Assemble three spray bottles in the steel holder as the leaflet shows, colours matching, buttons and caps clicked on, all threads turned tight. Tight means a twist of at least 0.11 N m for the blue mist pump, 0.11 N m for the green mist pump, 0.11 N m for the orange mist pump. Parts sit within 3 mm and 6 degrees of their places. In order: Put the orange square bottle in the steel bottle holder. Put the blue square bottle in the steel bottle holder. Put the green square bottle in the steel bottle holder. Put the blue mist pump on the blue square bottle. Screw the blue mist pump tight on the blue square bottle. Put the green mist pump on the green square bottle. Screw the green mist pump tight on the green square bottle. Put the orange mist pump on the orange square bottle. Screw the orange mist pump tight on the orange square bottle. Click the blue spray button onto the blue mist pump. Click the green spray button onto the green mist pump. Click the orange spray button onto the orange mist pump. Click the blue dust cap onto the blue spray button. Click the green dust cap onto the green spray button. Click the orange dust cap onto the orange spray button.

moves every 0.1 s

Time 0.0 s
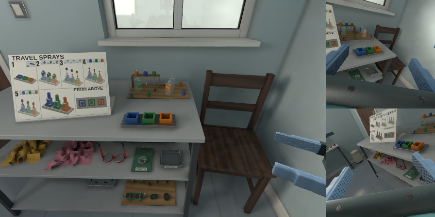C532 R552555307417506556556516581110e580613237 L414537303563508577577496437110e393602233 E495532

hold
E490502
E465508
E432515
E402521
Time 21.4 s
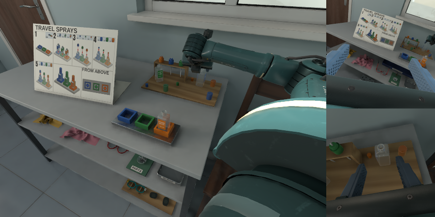C540 R539574415532564570591500459055e584546335 L388535242506508600600496494110e411599173 E459540

R511508522504505500500
R506506512501501499500
hold
hold
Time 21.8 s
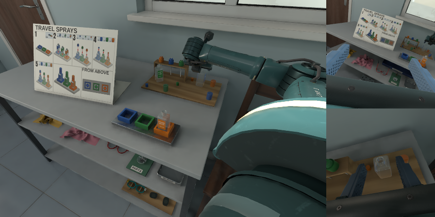C540 R542576421536561570589501454055e581548336 L388535242506508600600496494110e411599173 E459540

hold
hold
R502509505
R504518510
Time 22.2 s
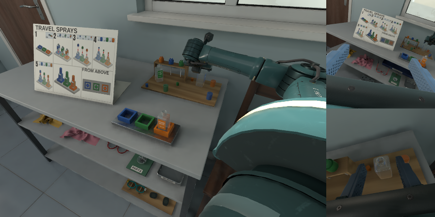C539 R542579422536561571589501455055e581548336 L388535242506508600600496494110e411599173 E459540

R506524513500499501500
R506524513e498502501
R505520512
R503516510
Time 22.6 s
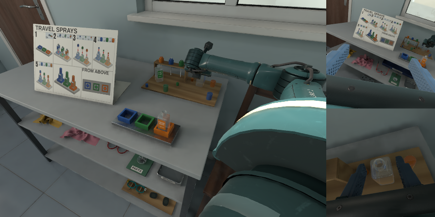C540 R545588428534561571589501455055e580550337 L387535242506508600600496494110e411599173 E459540

R503512506
R503509504
hold
R500502501
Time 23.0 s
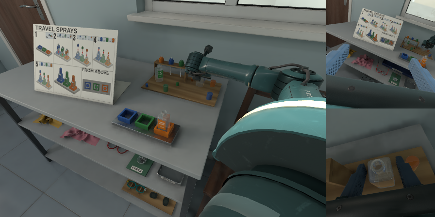C540 R545591429534561571589502455055e579551337 L388535242506508600600496494110e411599173 E459540

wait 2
R500500500500500500460
R500500500500500500460
R500500500500500500460
R500500500500500500460
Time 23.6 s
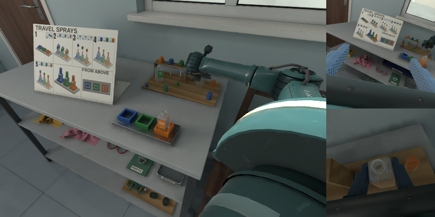C540 R545591429534561571590502455036e579551337 L388535242506508600600496494110e411599173 E459540

R500500500500500500464
hold
R498495496
R493486488
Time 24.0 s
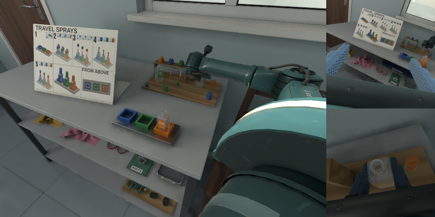C540 R545591429534561571590501455035e579551337 L388535242506508600600496494110e411599173 E459540

R484481480500496500500
R475481472500488500500
R469485468500481500500
R467488467500477500500
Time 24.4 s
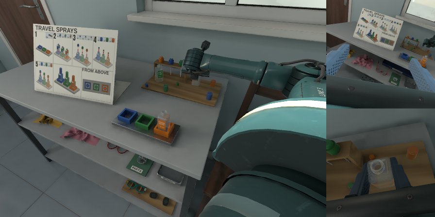C540 R538584420526561575594502466035e585546334 L388535242506508600600496494110e411599173 E459540

R466492468500475500500
R465494467499473500500
R465495466499473500500
R465495466500473500500
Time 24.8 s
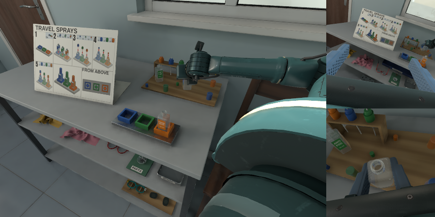C540 R521580404495561579600501506035e592539329 L388535242506508600600496494110e411599173 E459540

R465495467500473500500
R465495466500473500500
R465495465500473500500
R466495465499473500500
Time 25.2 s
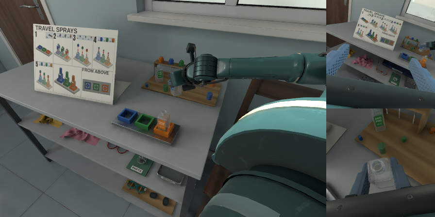C540 R507578390466561572590500543035e595533325 L388535242506508600600496494110e411599173 E459540

R466496465499473500500
R466496464500473500500
R466496463500473501500
R466495464500474501500
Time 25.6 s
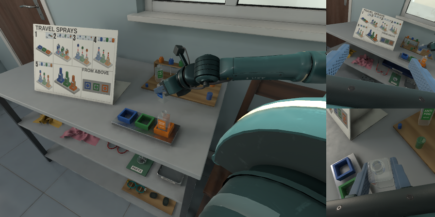C540 R493576375441561553567500574035e596532324 L388535242506508600600496494110e411599173 E459540

R466497465500476500500
R468499466500481500500
R471501471500487500500
R476502480500493500500
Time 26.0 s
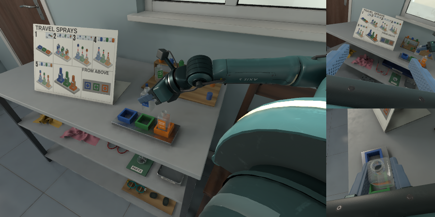C540 R479575361429561535544500590035e592538328 L388535242506508600600496494110e411599173 E459540

R484503489
hold
hold
R500500500
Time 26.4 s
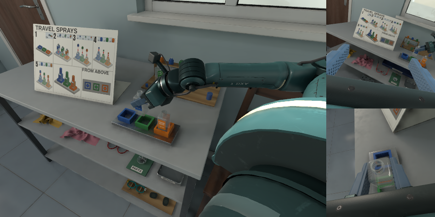C540 R475576358428561533542500591035e589542331 L388535242506508600600496494110e411599173 E459540

hold
R493502503
R481504509e481518514
R471508514
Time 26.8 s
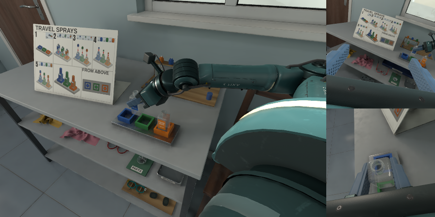C540 R472577359428561533542501591035e586545333 L387535242506508600600496494110e411599173 E459540

R468509515500500500500
R474512512
R483512508
R492512504
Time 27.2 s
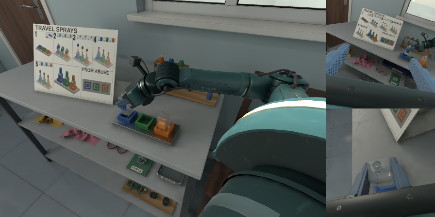C540 R460582365428561533542501591035e575555339 L388535242506508600600496494110e411599173 E459540

R497514501
R500515500
R501513500
R501510500
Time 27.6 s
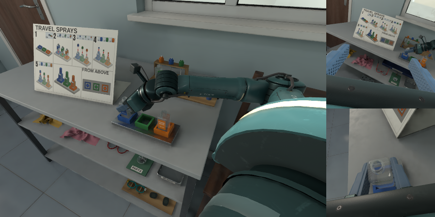C540 R460588365428561533542500591035e574557339 L388535242506508600600496494110e411599173 E459540

R500507500
R500504500
hold
R500501500
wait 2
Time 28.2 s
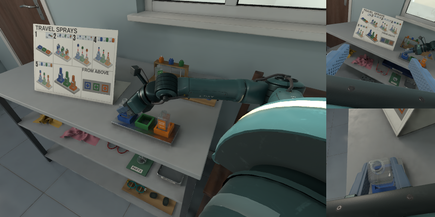C540 R460589365428561533542501591035e574558339 L388535242506508600600496494110e411599173 E459540

R500501500500500500515
hold
hold
hold
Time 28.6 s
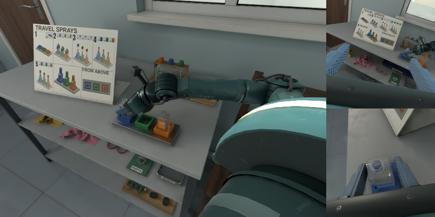C540 R460589365428561533542501591050e574558338 L388535242506508600600496494110e411599173 E459540

R500493500
R500480500
R502466505498505498500
R505459512496513496500
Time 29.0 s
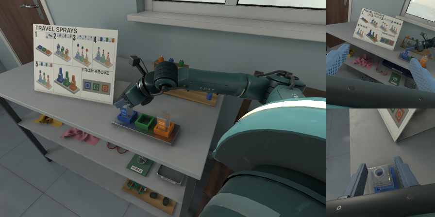C540 R461580366431563535547502588050e574556339 L387535242506508600600496494110e411599173 E459540

R508459521495520495500
R512465529494525494500e477493513
R515475535494528494500e475492513
R517482540496529495500
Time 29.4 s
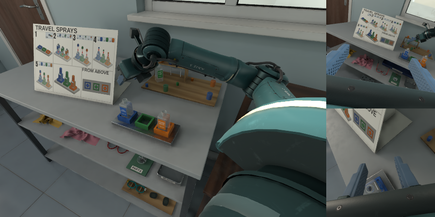C540 R466566379452571551575503566050e564552344 L388535242506508600600496494110e411599173 E459540

R518489543497530496500
R519494545498530497500
R520498545500530497500
R520501545502530497500
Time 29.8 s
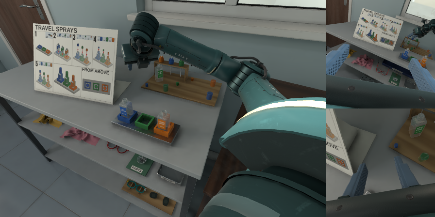C540 R474564397480574564596501528050e554551348 L388534242506508600600496494110e411599173 E459540

R520503545504530498500
R520504545505530499500
R520506544507530499500e475494504
R519507543508529499500e476487504
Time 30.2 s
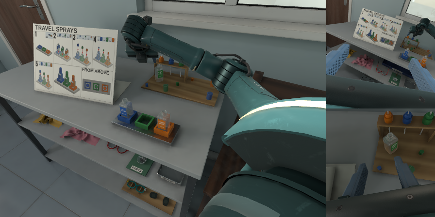C540 R482566415511570571599499485050e544551350 L388535242506508600600496494110e411599173 E459540

R519509542509526499500e476484504
R518512540509522499500e478486502
R515515534507515499500e482489501
R511516526504507500500e490496500
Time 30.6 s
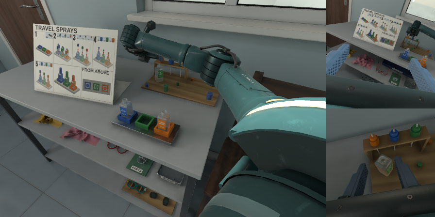C540 R490571431533562571591501458050e535545351 L388535242506508600600496494110e411599173 E459540

R507513517502502500500e495500500
R503508508
hold
hold
hold
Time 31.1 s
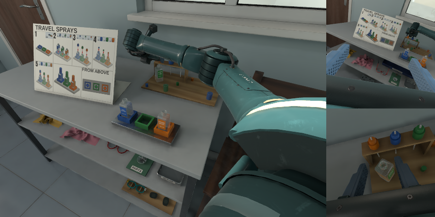C540 R491573434533561572590502457050e533545351 L388535242506508600600496494110e411599173 E459540

R502508504500499500489
R504515508
R505517509500499500500e501500500
R503514507e500498500
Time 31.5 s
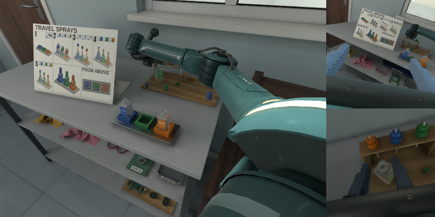C540 R492578436532561572591501458039e533546350 L387535242506508600600496494110e411599173 E459540

R503510506
R502508504
R501504502
hold
